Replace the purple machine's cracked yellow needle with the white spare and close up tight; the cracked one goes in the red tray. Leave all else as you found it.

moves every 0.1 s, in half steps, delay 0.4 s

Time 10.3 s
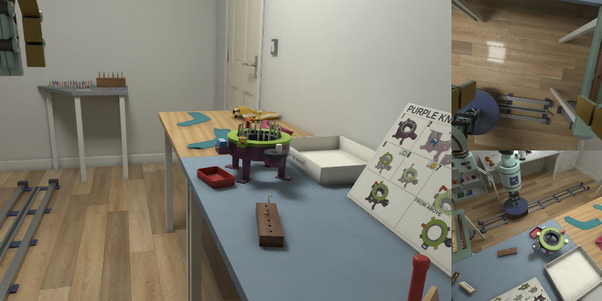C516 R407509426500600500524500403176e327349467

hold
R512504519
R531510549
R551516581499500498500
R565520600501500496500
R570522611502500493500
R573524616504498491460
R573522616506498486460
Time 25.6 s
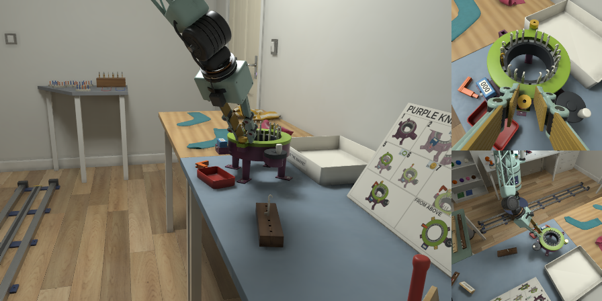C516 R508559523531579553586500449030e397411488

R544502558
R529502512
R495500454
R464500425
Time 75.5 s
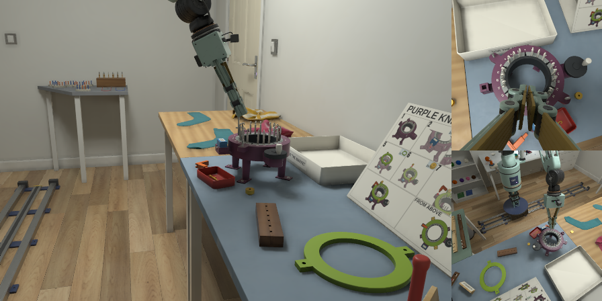C516 R508546553544590496487501401002e384394535

R500504500500498500500
R499506498498496501500
R501510498
R500512500
R500512500
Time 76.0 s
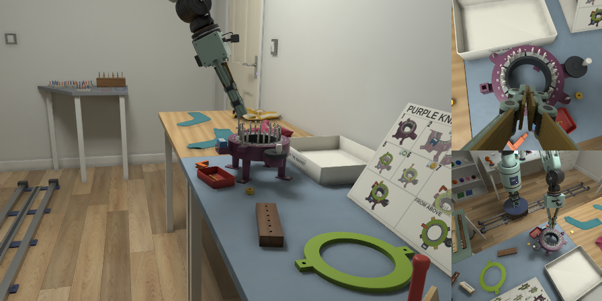C516 R508546553544590495487501401002e384395535

R500508500
R500502500
hold
hold
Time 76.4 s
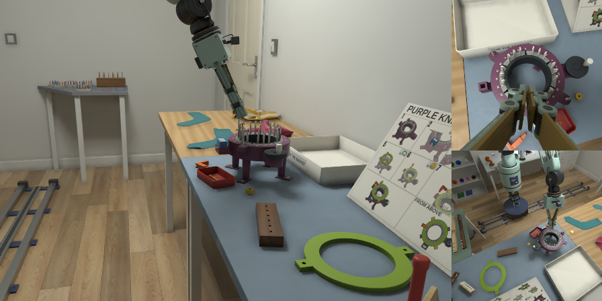C516 R508548553543590495489500401002e385396535

R500504500
R500510500
R500514500
R500512500
hold
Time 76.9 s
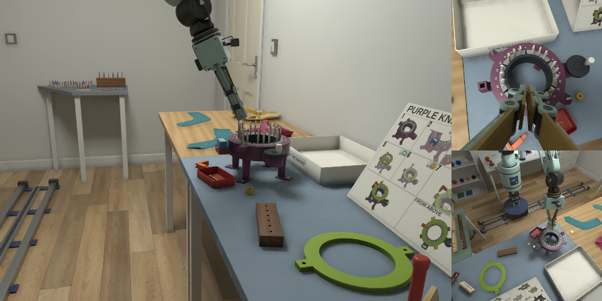C516 R508549553543590495489500401002e385396535

R500504500500500500510
R500502500500500500506
hold
hold
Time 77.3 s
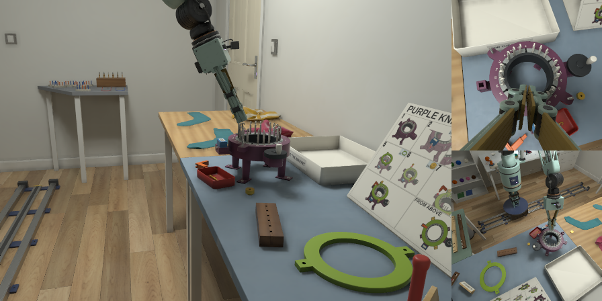C516 R508552553543590495489500401002e386398536

hold
hold
hold
hold
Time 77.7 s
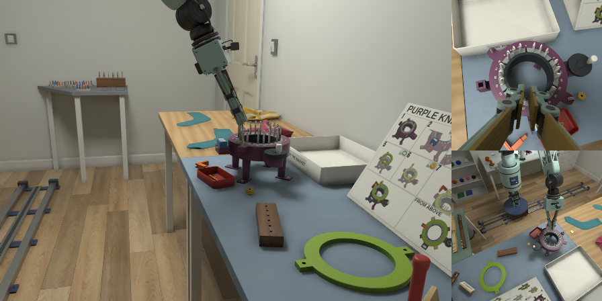C516 R508552553543590495489500401012e386398536

hold
R501482498
R503468489
R507470452502496499500
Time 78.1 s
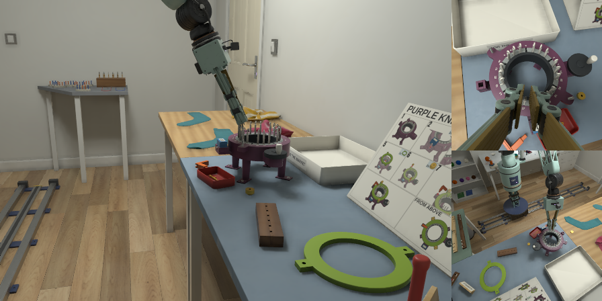C516 R508552553543590495489500401012e386398536

R514490413502490499526
R521510379501488498500
R523516371501490498500
R523520366501490498500
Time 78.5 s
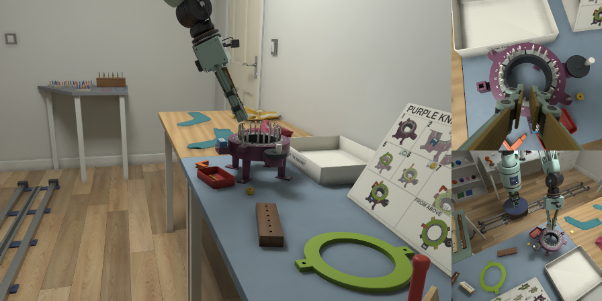C516 R509548552544590496489500401012e384395533

R525520364499490498500
R523522364499492496500
R522522367499492496500
R524524366499492496500
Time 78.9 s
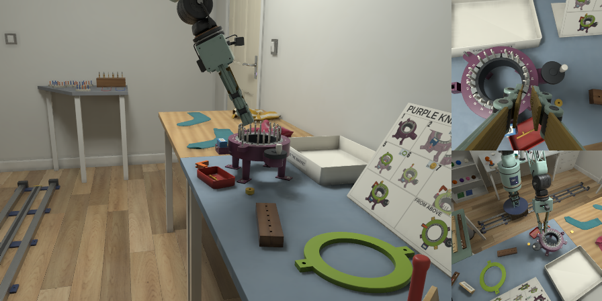C516 R512549531545589499496501400024e387395520

R524526366499492496500
R524528368499492496500
R522528369499492496500
R524530368499492496500
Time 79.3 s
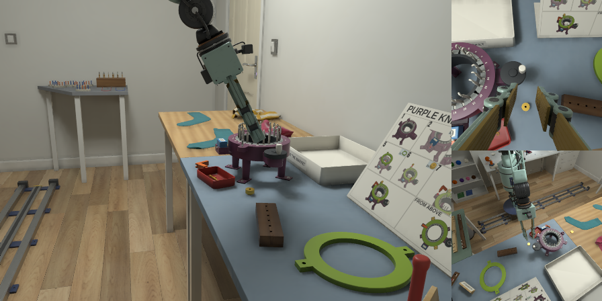C516 R518554499546589503503501400038e392401497

R524532368499492496500
R523534370499492496500
R523534370499492496500
R523536370498490494500
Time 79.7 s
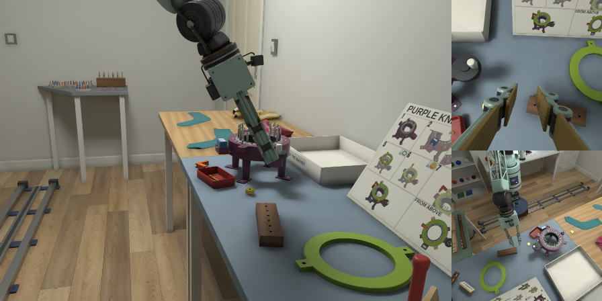C516 R522559475547588505509501400038e394407483

R523540372498490494500
R522548375500492494500
R522552381500492494500
R518556411498494494500
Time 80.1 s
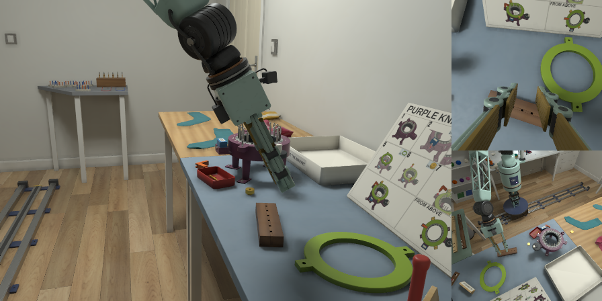C516 R527566448547588509515501401038e397419465

R512552449498496494500
R506536479
R502518493
hold
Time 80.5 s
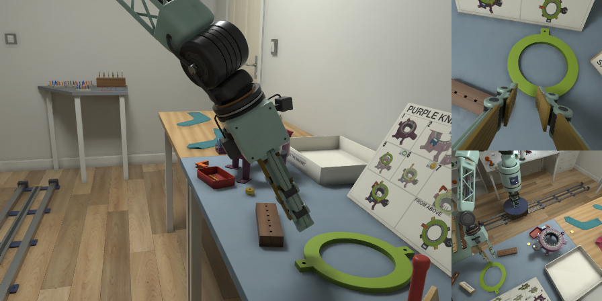C516 R532577418548587513524502403038e400441444

hold
hold
hold
R502516499
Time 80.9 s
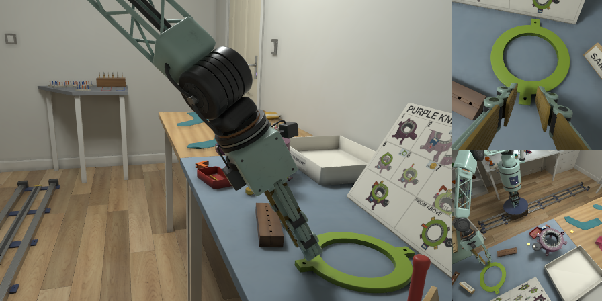C516 R533583414549586514525501403038e400446441

R502532499
R502542499
R500532500
R500520500
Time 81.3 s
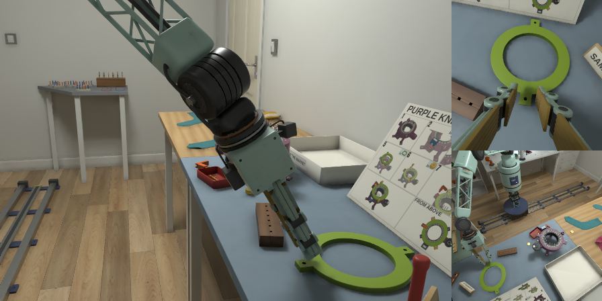C516 R533583414550586513525500403038e401446442

R500512500
hold
R500502500498502501500
R500500500498502501476
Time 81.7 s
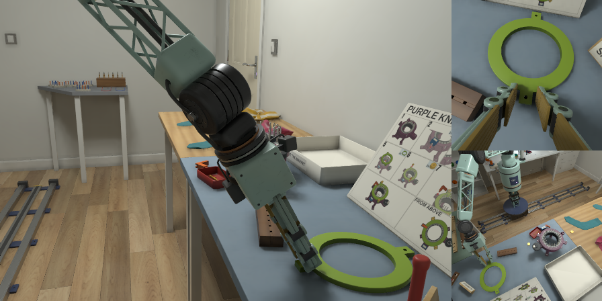C516 R533590414550586513525500403038e402451441

R500500500500500500500
hold
R500500500
hold
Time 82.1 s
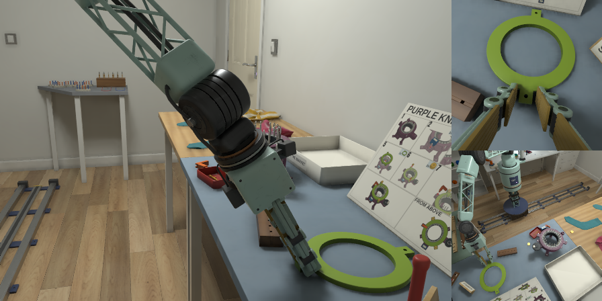C516 R533591414550586512524500403038e402451442

R500500500
R500496500
R500488500
R500476500
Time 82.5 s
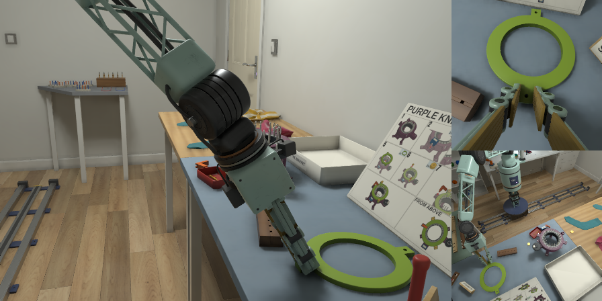C516 R533591414550586512524500403026e402451442

R500464500
R500466500
hold
hold
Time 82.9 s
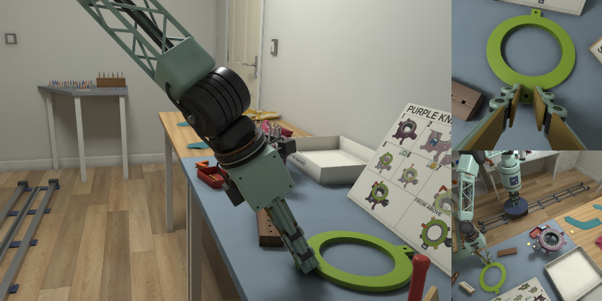C516 R533590414550586512524500403025e402450442

hold
hold
hold
R498470513499496498500
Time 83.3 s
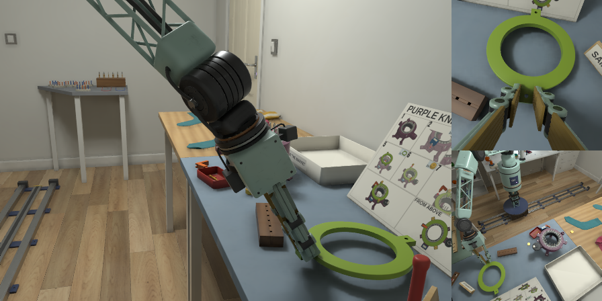C516 R533585414549586512524500403025e401446442

R494440531499492498500
R485416563500486500500
R481420591501480502500
R477428613501476502500
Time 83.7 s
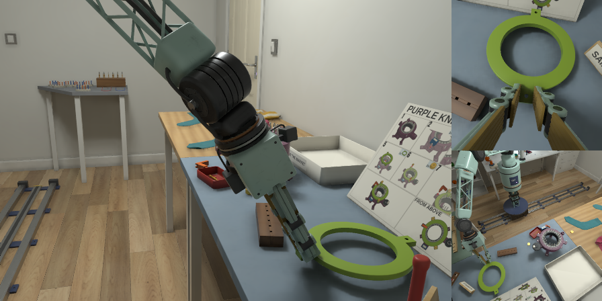C516 R533585414549586512524500403025e401447442

R473432620502474501500
R472442625503474503500
R473448629503474503500
R473454631502474501500
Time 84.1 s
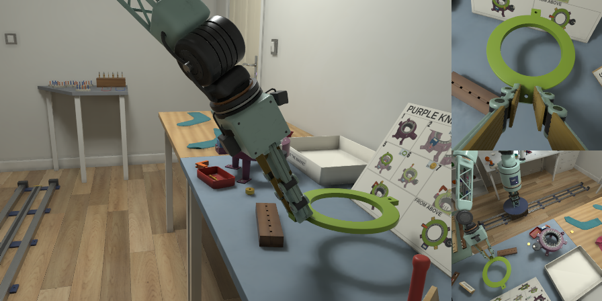C516 R530567432549585518536498407025e397428451

R473458631502474501500
R471460631502474501500
R470462634503474503500
R471466636502474501500
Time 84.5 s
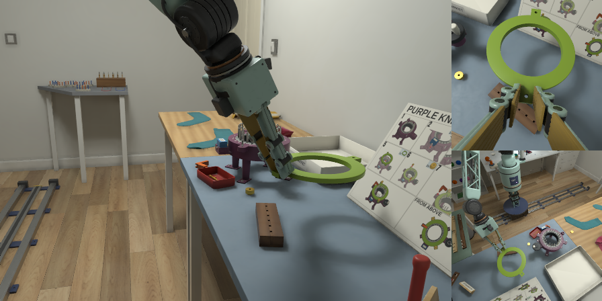C516 R524556457545586525552498415025e394414463

R471470636504474501500
R471476636504474501500
R471480636502472501500
R471492636502472501500
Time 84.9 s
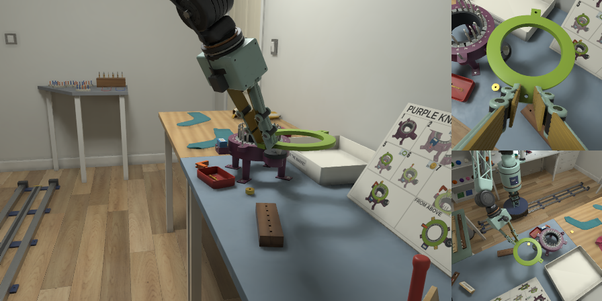C516 R519549481540586532564498424025e392407472

R473502629502472501500
R479518594504478501500
R488530553504486501500
R495524520
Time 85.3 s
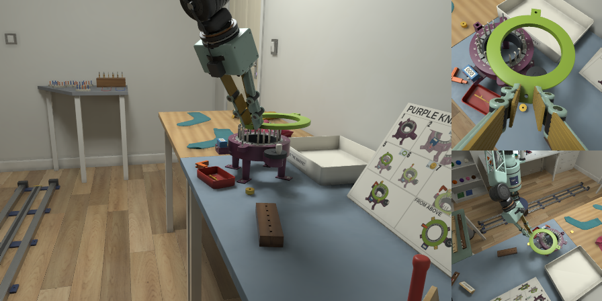C516 R512544512532586539579499439025e391400489

hold
hold
R500500500
hold
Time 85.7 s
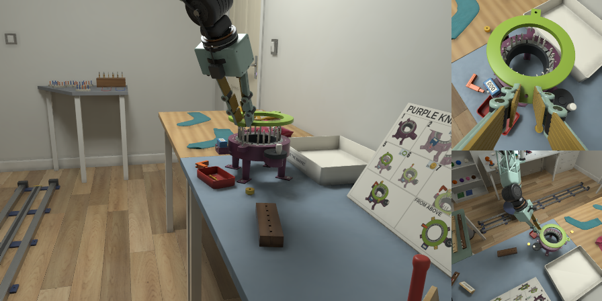C516 R509548526527586543585499448025e393403495

hold
R500510500500498500500
R501522502
R502530501
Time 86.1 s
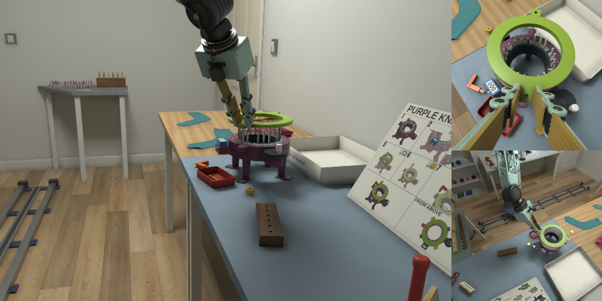C516 R509548526527586544585500448025e393403495

R500528500
R499520498
R500516500
R500508500
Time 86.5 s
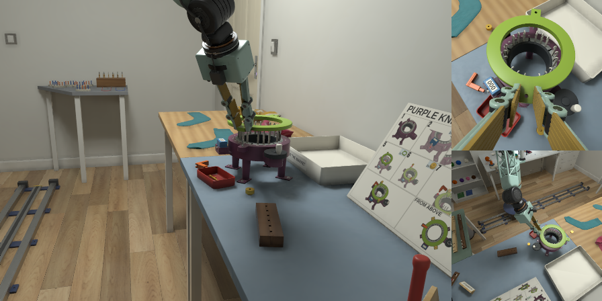C516 R509551526526586544586500449025e394405495

hold
hold
hold
hold
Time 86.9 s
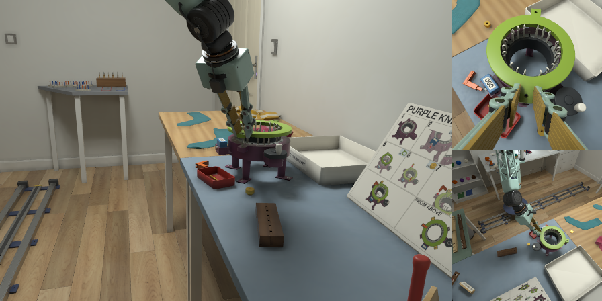C516 R509556526527586544586500448025e396407494

R498500499
R498504499
R500508500
R502510499
R500508500501500502500
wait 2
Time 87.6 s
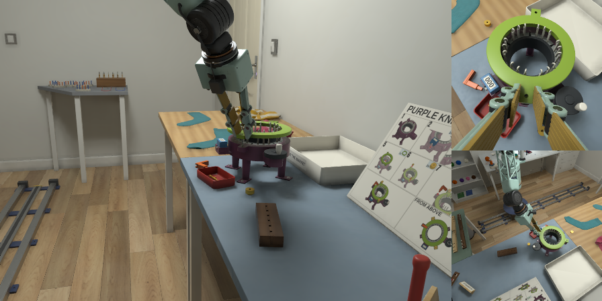C516 R509556526527586544586500448025e396407494

hold
R500506500501502498500
R500514500
R502520499501500498500
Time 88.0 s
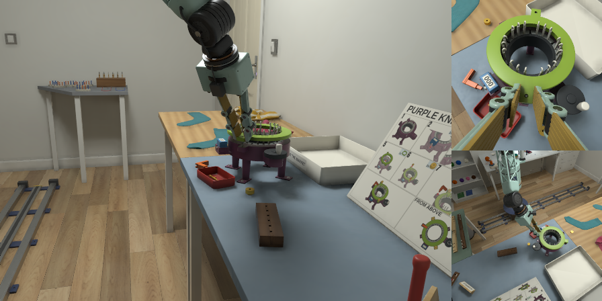C516 R509558526526586544586501448025e397409495

R502516499
R500512500
R500508500500500500512
hold
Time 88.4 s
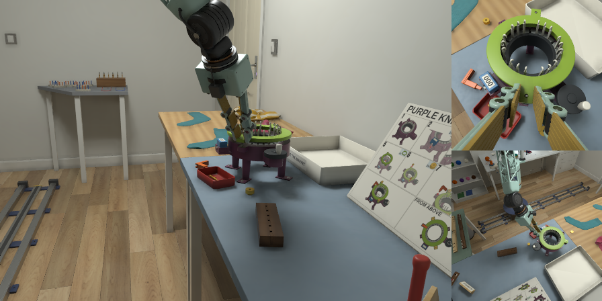C516 R509560526527586544585500447025e398410495

hold
hold
hold
hold
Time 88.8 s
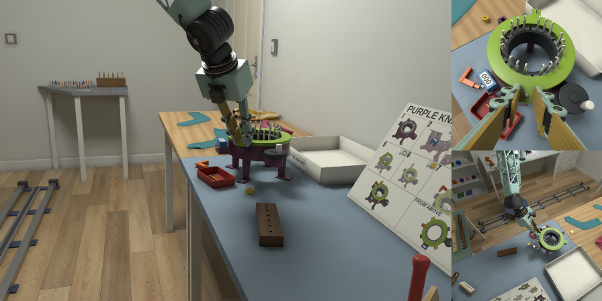C516 R509562526527586544585500448025e398411494

hold
R499470502
R499438511500500500496
R499420538501500498500
R500430571503498497500
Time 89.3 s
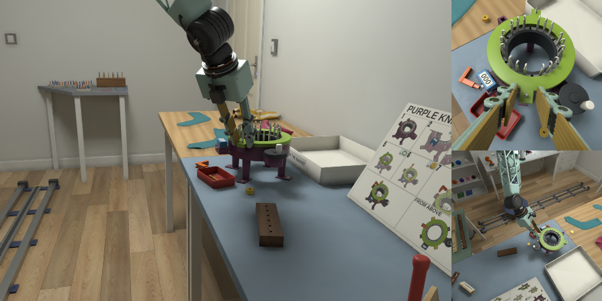C516 R509562526527586544585500448038e398411494

R500454608508498498500
R498472630507498496500
R499498640507498496500
R497508640509496495500
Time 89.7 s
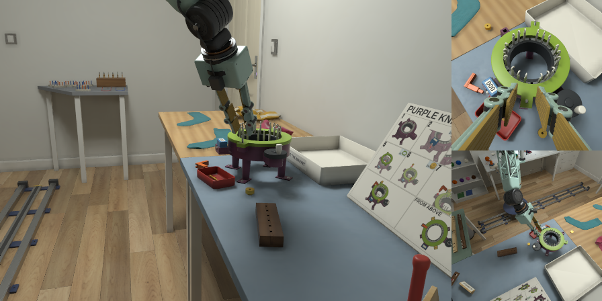C516 R509552529528585544585499448036e395405496

R498520638509496495500
R498532636509496495500
R498544636509498495500
R498552630511498495500
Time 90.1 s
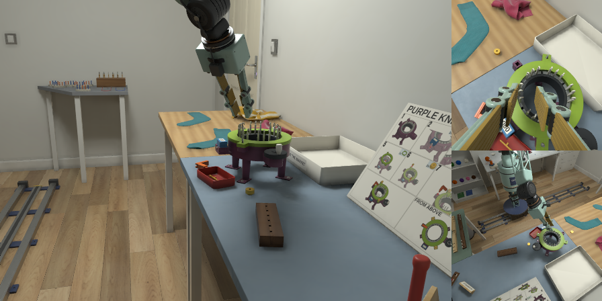C516 R509546558529583548586500449034e393402513

R496564624511498495500
R498578615508498493500
R499594602508498493500
R501606583
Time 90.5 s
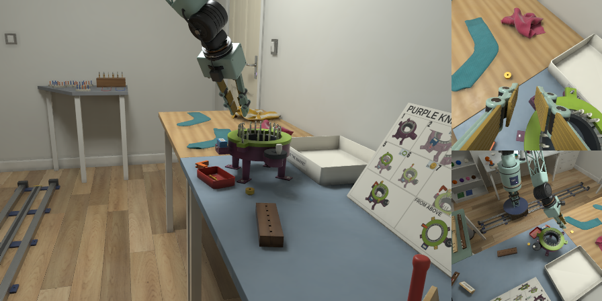C516 R508553586530579553587500451034e395410528

R501604552507500496500
R501588525
R502554506
R502526499
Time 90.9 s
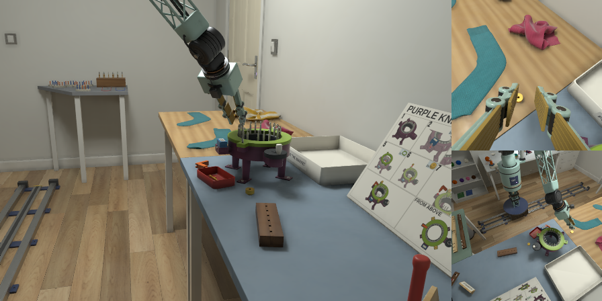C516 R508569609531576557588500453034e401425541

hold
hold
hold
hold
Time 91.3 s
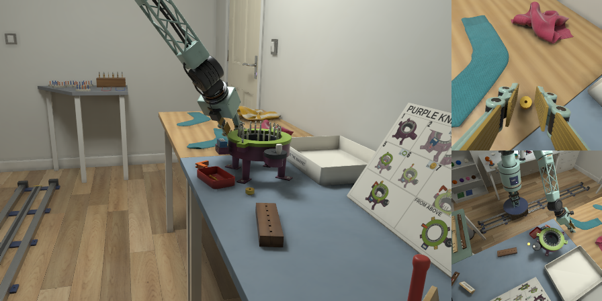C516 R508585614532574559588500453034e404435543

R500512500
R500524500
R502530499500498500500
R502524499
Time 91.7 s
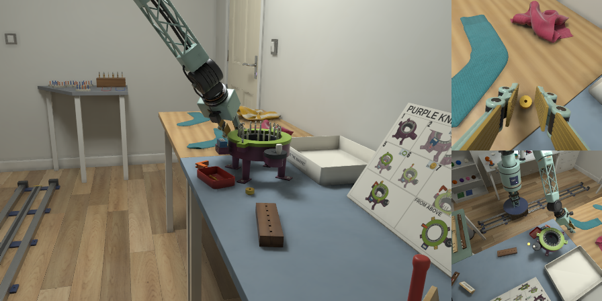C516 R508585614532574559588500453034e404435543

R502514499500500500500
R500508500
hold
R500500500500500500479
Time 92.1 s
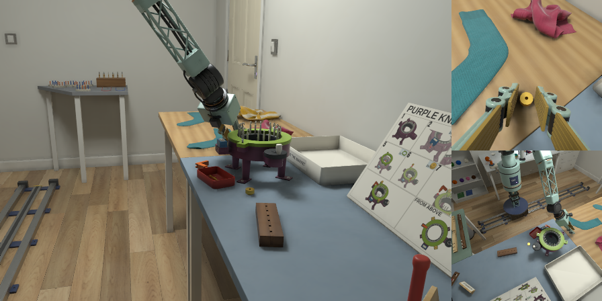C516 R508590614531574559588500453034e405438543

hold
hold
hold
hold
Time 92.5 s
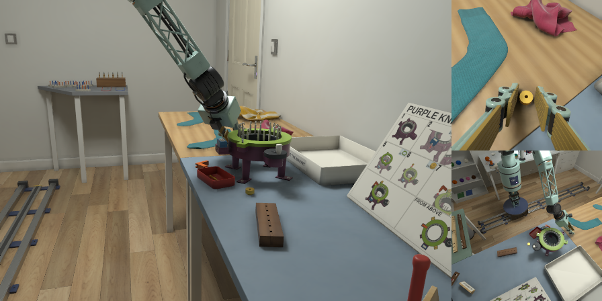C516 R508591614531574559588500453034e406440543

hold
hold
hold
R501472498
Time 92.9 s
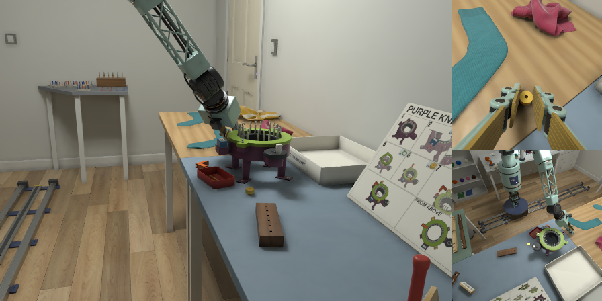C516 R508591614531574559588500453024e406440543

R507440490
R523410466
R543404442
R558408421
R566414412
R571426408
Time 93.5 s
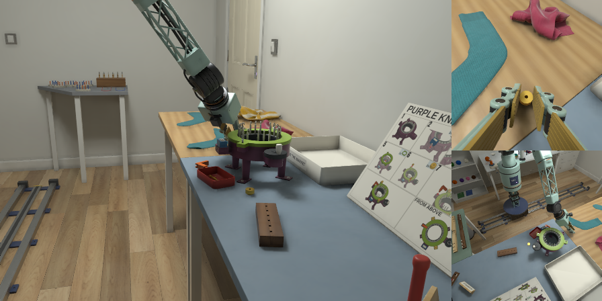C516 R509585613532574559588499453024e405436543

R573432406
R575440405
R570452411
R552480435
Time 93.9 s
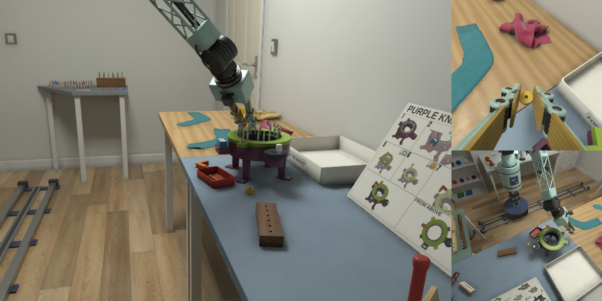C516 R519566598531575559589500453024e404428531

R529506463
R513516488
R504512499
hold
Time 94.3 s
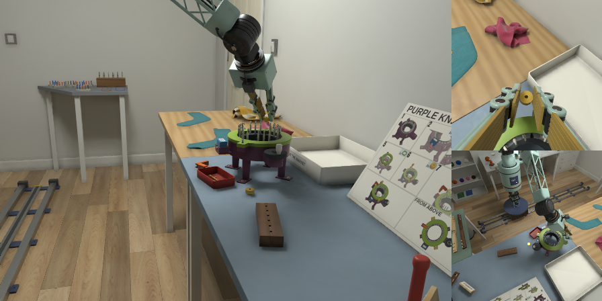C516 R536553577530575559589501454024e408433516

hold
hold
hold
hold
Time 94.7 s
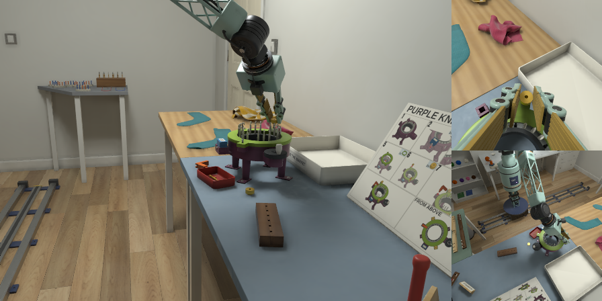C516 R538555574531574560588500453024e409435515

R500502500
R500506500
R501510502
R501510502
R500510500
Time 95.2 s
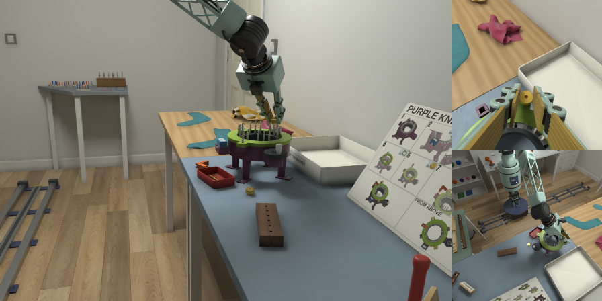C516 R538555574531574559588500453024e409435516

R499510498
R500508500
R500504500
R500500500500500500500
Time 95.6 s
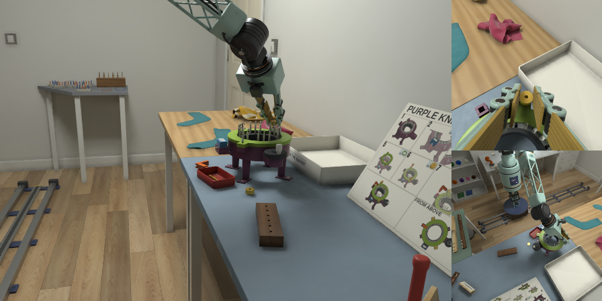C516 R538557574531574559588500453024e409436516

hold
hold
hold
hold
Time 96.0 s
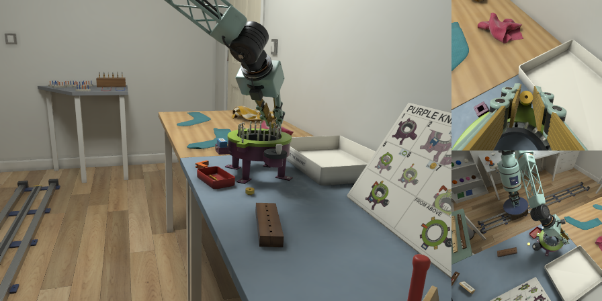C516 R538558574531574560588500453024e410437516

hold
R500500500498500501510
R500500500498500501505
hold
hold
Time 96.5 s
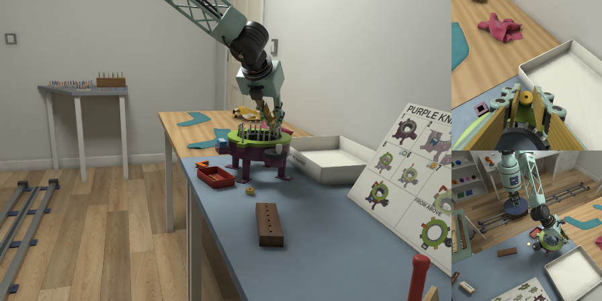C516 R538558574531574560589500454024e410437515

hold
hold
R502500501
R518504520
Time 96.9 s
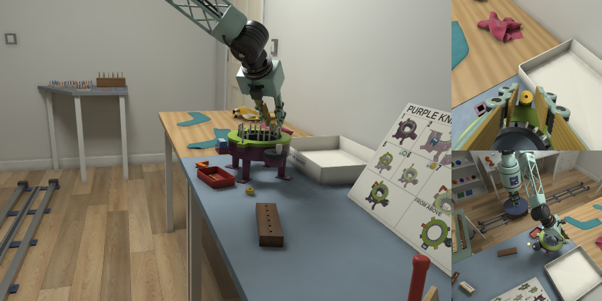C516 R538558574531574559589500454029e410437516

R535508542
R521510544498502501500
R492508523
R464496475
R455498432
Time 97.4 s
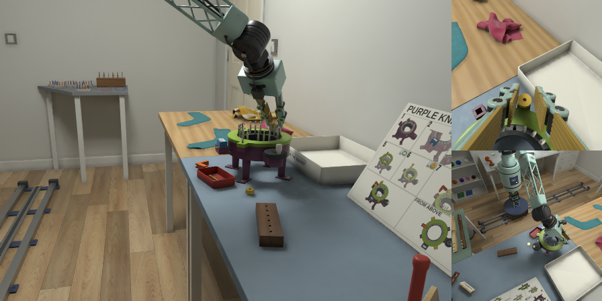C516 R541559578530575559589501454029e411442518

R471504429
R500502463
R534506525
R547504568
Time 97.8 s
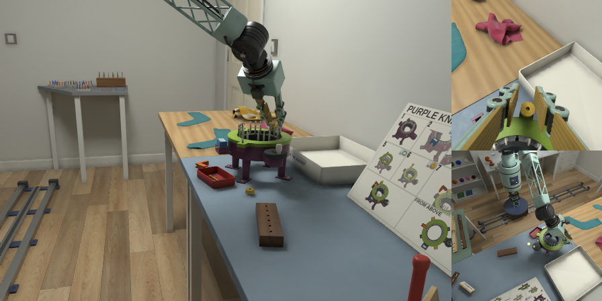C516 R538559575532575558588499453030e409436517

R532504568
R497502534
R466496475
R456498434
